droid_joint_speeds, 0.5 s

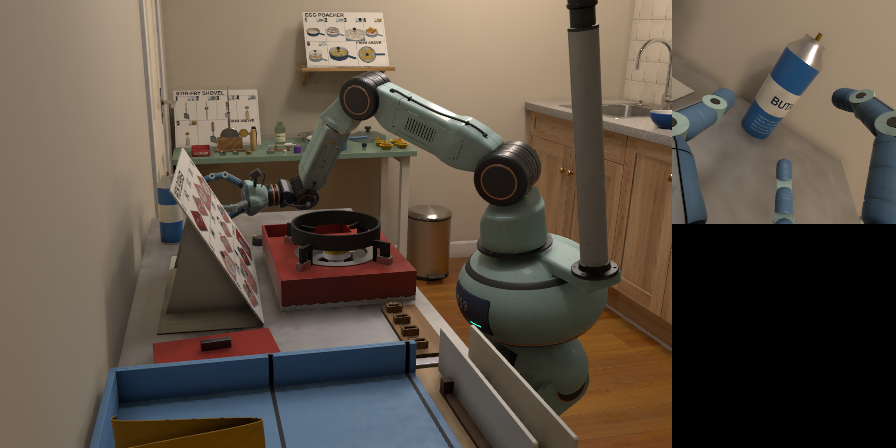R joints 51 53 88 127 75 -63, 554 -440 96, 100 1 -3, 1 -100 6, 99, tips 0 -57 146, 50 29 147, -50 29 147. Torso joints 180. Base. Camera 763 1221 535, -30 -91 -29, -95 31 0

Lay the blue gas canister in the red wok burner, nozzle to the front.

[-0.03, 0.08, -0.10, 0.05, -0.01, 0.10, 0.30, 0.000, 0.000, 0.000, 0.000, 0.000, 0.000, 0.000, 0.000, 0.000, 0.000, 0.000, 0.000, 0.000]
